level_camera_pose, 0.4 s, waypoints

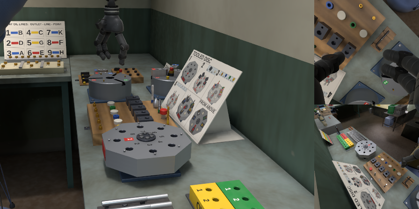R -178 312 1462, 0 100 0, -77 0 64, 70, tips 0 -54 177, 15 39 168, -15 39 168. Camera 1356, 1 33 94, 100 -3 0
R456578616500600500423500564070t500500500i500500500m500500500

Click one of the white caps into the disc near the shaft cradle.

R455585613500600500416500555045t500519483i500490492m500490492
